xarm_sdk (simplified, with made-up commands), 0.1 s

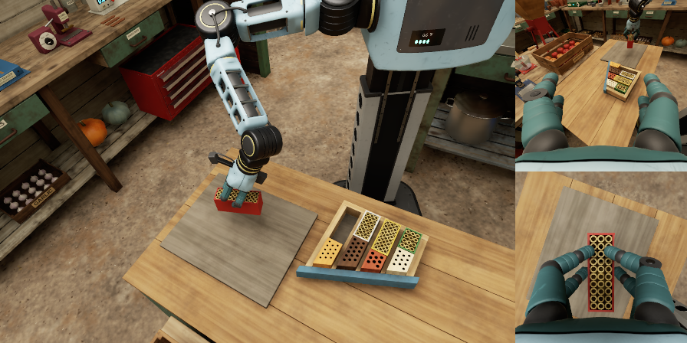R 333 -522 148, -7 -47 -88, -99 16 0, 12, tips 19 -16 129, 19 12 127, -19 25 131, -19 -26 131. L 515 131 341, 8 -93 -36, -99 -4 -12, 112, tips 19 66 131, 19 -66 131, -19 -66 131, -19 66 131. Base. Camera 830 -352 824, -64 -11 -76, -3 99 -13
right.set_servo_cartesian([333.2, -521.7, 147.8, -179.8, -28.3, -99.6])
right.set_gripper_position(89)
right.move_thumb(18.6, -16.2, 128.6)
right.move_index(18.6, 11.7, 127.0)
right.move_middle(-18.6, 25.2, 130.8)
right.move_ring(-18.6, -25.8, 130.8)
left.set_servo_cartesian([515.3, 131.4, 340.8, -161.9, -67.9, -104.6])
left.set_gripper_position(850)
left.move_thumb(18.6, 66.1, 131.0)
left.move_index(18.6, -66.2, 131.0)
left.move_middle(-18.6, -66.2, 131.0)
left.move_ring(-18.6, 66.2, 131.0)
base.move(0.0, 0.0, 0.0)

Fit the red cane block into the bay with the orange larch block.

right.set_servo_cartesian([357.7, -467.7, 160.1, -180.0, -28.7, -85.5])
right.set_gripper_position(88)
right.move_thumb(18.6, -16.7, 127.9)
right.move_index(18.6, 11.3, 126.9)
right.move_middle(-18.6, 10.0, 126.0)
right.move_ring(-18.6, -10.6, 126.2)
left.set_servo_cartesian([515.7, 131.6, 340.6, -162.0, -67.9, -104.6])
